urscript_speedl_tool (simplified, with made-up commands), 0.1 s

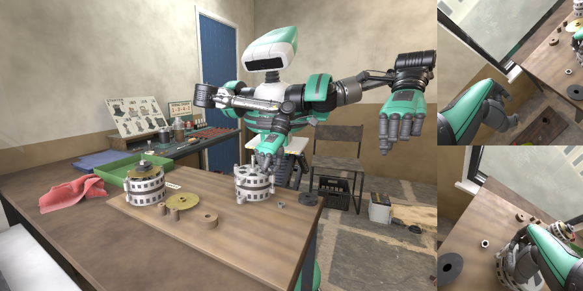R 161 273 629, 2 100 1, -77 2 -63, 1, tips 17 35 106, 19 57 108, 7 45 62, -10 43 56, -22 42 51. L 396 149 479, 1 100 -1, 73 0 69, 19, tips 15 -23 124, 15 -71 125, 6 -44 74, -10 -40 66, -21 -39 60. Base. Camera 371, -1 25 97, 100 5 0

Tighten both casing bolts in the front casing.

right: speedl(in_tool([-0.031, 0.006, 0.000, 0.00, 0.00, 0.00]), a=5)
right: rq_move(255)
right: set_thumb([0.000, 0.000, 0.000])
right: set_index([0.000, 0.000, 0.000])
right: set_middle([0.000, 0.000, 0.000])
right: set_ring([0.000, 0.000, 0.000])
right: set_little([0.000, 0.000, 0.000])
left: speedl(in_tool([0.000, 0.000, 0.000, 0.00, 0.00, 0.00]), a=5)
left: rq_move(204)
left: set_thumb([0.000, 0.000, 0.000])
left: set_index([0.000, 0.000, 0.000])
left: set_middle([0.000, 0.000, 0.000])
left: set_ring([0.000, 0.000, 0.000])
left: set_little([0.000, 0.000, 0.000])
set_base([0.000, 0.000, 0.00])
